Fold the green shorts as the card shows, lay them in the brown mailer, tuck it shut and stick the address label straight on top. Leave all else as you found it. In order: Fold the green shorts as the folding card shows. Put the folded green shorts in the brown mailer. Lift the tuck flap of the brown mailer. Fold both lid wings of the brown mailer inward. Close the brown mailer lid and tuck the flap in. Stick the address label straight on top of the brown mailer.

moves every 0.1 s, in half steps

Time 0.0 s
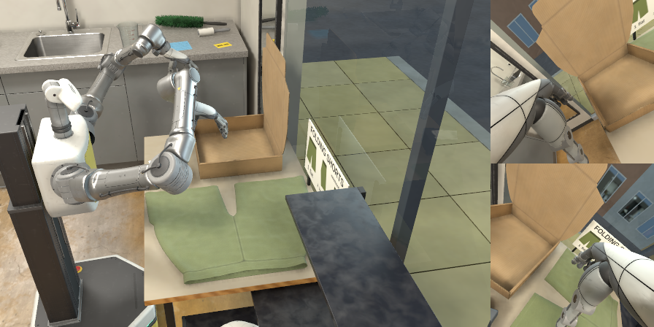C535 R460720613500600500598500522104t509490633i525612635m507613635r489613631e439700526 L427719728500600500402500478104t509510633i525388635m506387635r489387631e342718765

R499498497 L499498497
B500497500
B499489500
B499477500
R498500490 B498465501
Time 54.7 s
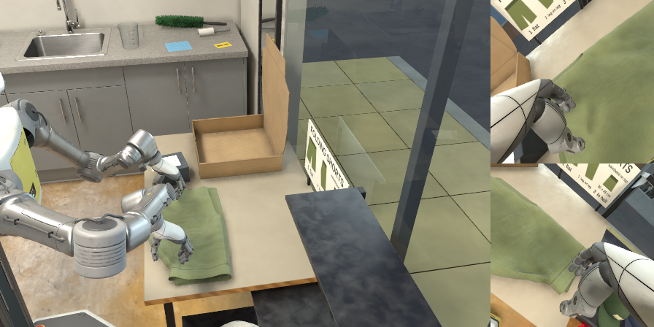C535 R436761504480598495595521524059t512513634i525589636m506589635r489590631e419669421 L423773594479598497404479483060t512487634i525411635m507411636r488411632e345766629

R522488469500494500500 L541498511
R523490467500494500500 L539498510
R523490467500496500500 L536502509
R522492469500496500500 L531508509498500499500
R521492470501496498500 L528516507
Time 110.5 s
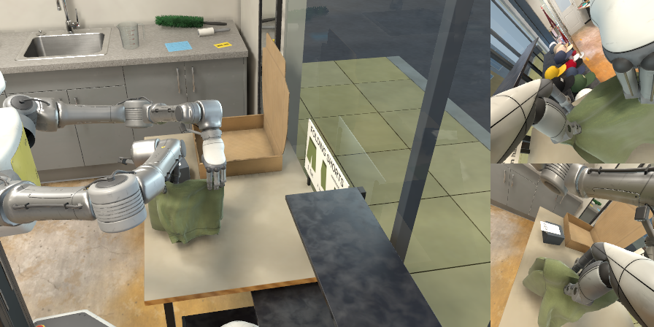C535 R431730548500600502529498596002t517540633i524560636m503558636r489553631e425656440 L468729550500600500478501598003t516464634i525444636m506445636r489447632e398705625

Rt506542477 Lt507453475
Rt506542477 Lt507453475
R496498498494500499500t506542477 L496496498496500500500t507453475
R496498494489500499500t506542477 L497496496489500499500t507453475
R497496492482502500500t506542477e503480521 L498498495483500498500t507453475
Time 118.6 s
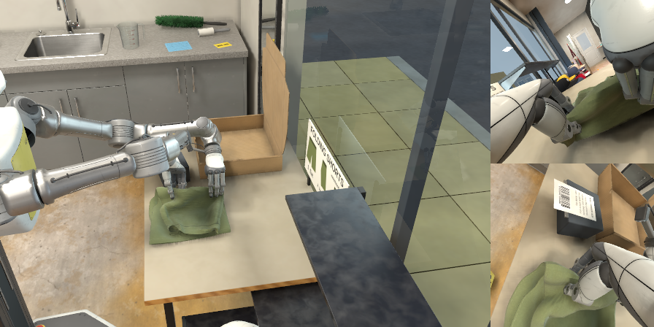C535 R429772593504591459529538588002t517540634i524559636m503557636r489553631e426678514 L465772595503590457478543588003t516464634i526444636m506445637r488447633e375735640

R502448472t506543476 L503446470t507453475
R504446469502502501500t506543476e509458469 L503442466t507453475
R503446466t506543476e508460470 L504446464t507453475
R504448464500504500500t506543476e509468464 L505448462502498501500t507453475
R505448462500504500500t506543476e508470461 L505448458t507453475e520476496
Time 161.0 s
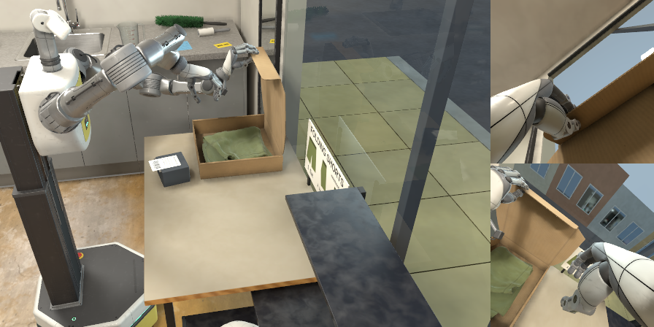C535 R461691629517598503597483515045t514520634i525582635m506582635r489582631e416624539 L507685713598486517514599503000t517457634i524442635m507442636r489442631e388734747

L504522500t497493497
L504518500498500499500t497493497m499507497
L504514500t497493497r500504498
Lt497492497
Lt497492497
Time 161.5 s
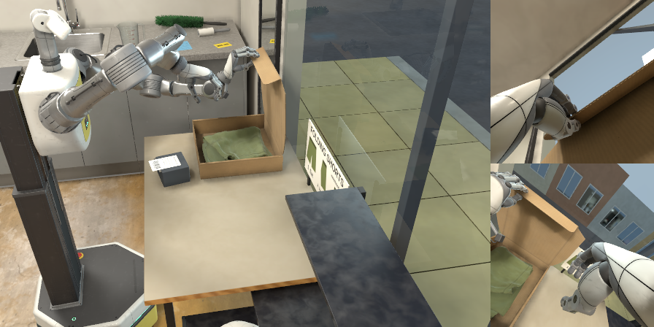C535 R461691629517598503597483515045t514520634i525582635m506582635r489582631e416624539 L508688713597485517515599502000t517457634i524442635m506442636r489442631e388735746

Lt497492497
Lt497492497
L500504500498500504500t498496499i500503499m500504498r500502499
L500500500498500508500t500500501i500501500m500501500r500501500
L500496500497500510500t500501500i500499500m500499500r500499500
L500494500498500508500
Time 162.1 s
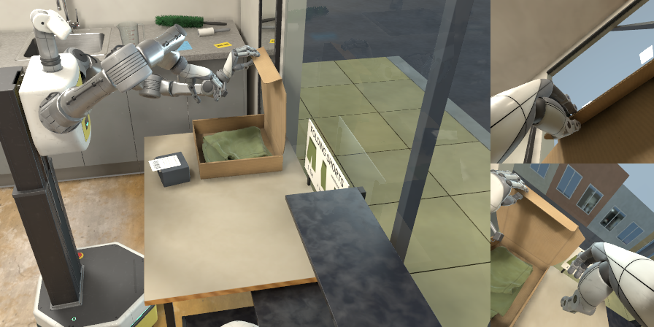C535 R461691629517598503597483515045t514520634i525582635m506582635r489582631e416624539 L508687713598489517511599501002t517458634i525440636m506439637r489440631e387735747

L498494499498500508500t500501499i500500499m500500499r500499499
L498492499499500511500t500502500i500500499m500500499r500500499
L498490499499500511500t499505500i499497499m500496499r500496499
L496490498497500510500t498509500i499492499m500491498r500493499
L496490500498500508500t498512500i499487499m500487498r500488499
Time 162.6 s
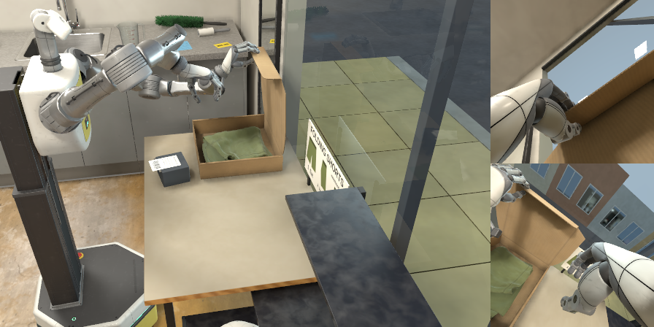C535 R461691629517598503597483515045t514520634i525582635m506582635r489582631e416624539 L508685713599497517503600501017t516465634i524432635m506432635r488432631e387736747

L493490501498500508500t498513500i500485499m500485498r501486499
L493488501498500508500t498512500i500483499m500488500r501484499
L491488500498498508500t498512500i501490501m500491501r501484499
L487486500498498508500m500495501r500489500
L482486500496500507500r499498501
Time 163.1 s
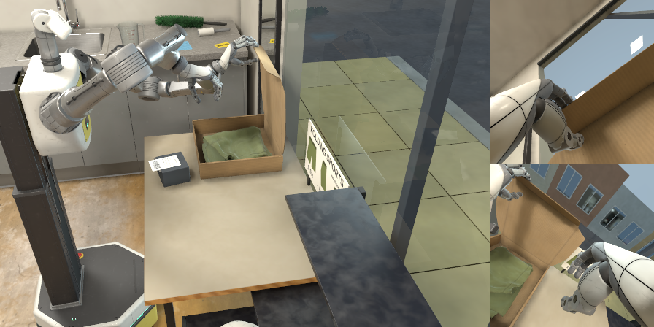C535 R461691629517598503597483515045t514520634i525582635m506582635r489582631e416624539 L506683713598505517495600499051t513482634i525415635m506416635r489410630e386738746

L473486500497500505500r499504502
L462484501499498506500i500501500
L454484504496498507500
L451486505494498508500r500501500
L454490508489496508500
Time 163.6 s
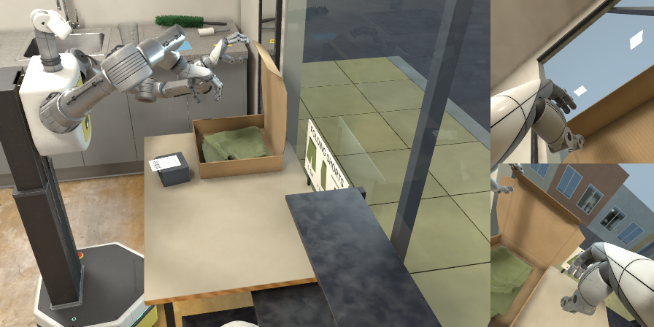C535 R461691629517598503597483515045t514520634i525582635m506582635r489582631e416624539 L496680714598513518488599495052t513483634i525415635m506415635r488415632e381741748

L457492510488494507500
L463494513486494506500
L468496515486494506500
L475496514488494505500
L481496511492496503500
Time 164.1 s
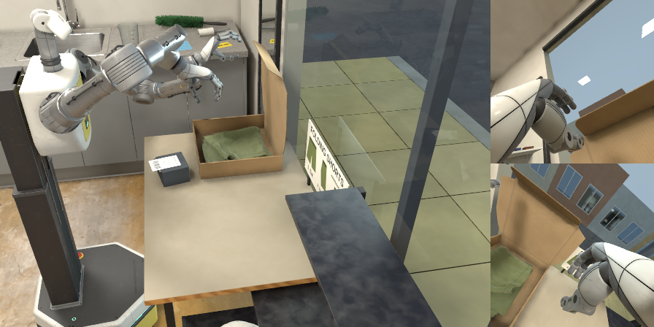C535 R461691629517598503597483515045t514520634i525582635m506582635r489582631e416624539 L488680718596521520483597483052t513483634i525416635m506415635r488415632e378743749

L488498505495498502500
hold
hold
hold
hold
R506498496504500500500t500501500i500498500m500499500r500498500 L496498509496502503500t500499500i500501500m500501500r500502500e498492513
